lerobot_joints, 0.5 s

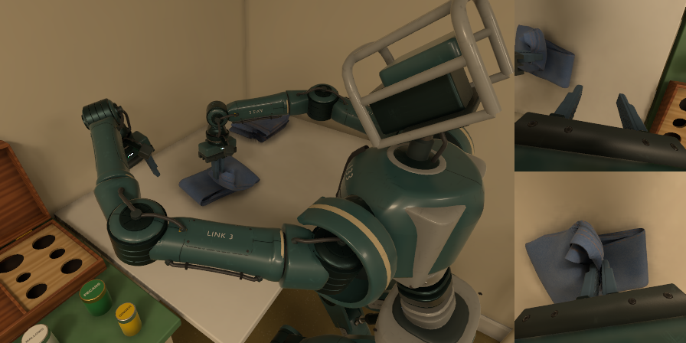R joints 99 -4 -105 49 -70 80 -124, 559 45 843, 0 7 -100, 10 99 7, 7. L joints 102 44 -87 66 -73 97 -155, 560 285 954, 0 -25 -97, 0 97 -25, 60. Torso joints 262. Base. Camera -88 558 1465, 54 -59 -60, -73 -68 1
{"right_j1.pos": 98.6, "right_j2.pos": -3.8, "right_j3.pos": -105.5, "right_j4.pos": 49.2, "right_j5.pos": -70.5, "right_j6.pos": 80.5, "right_j7.pos": -123.8, "right_grip.pos": 7, "left_j1.pos": 101.7, "left_j2.pos": 43.9, "left_j3.pos": -87.4, "left_j4.pos": 65.7, "left_j5.pos": -73.1, "left_j6.pos": 97.2, "left_j7.pos": -155.1, "left_grip.pos": 55, "t1.pos": 262.1, "forward.pos": 0.0, "left.pos": 0.0, "turn_left.pos": 0.0}

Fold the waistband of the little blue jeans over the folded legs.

{"right_j1.pos": 97.4, "right_j2.pos": -6.0, "right_j3.pos": -105.8, "right_j4.pos": 46.7, "right_j5.pos": -71.0, "right_j6.pos": 79.9, "right_j7.pos": -124.1, "right_grip.pos": 6, "left_j1.pos": 101.7, "left_j2.pos": 44.0, "left_j3.pos": -87.4, "left_j4.pos": 65.7, "left_j5.pos": -73.1, "left_j6.pos": 97.2, "left_j7.pos": -155.1, "left_grip.pos": 55, "t1.pos": 262.1, "forward.pos": 0.0, "left.pos": 0.0, "turn_left.pos": 0.0}
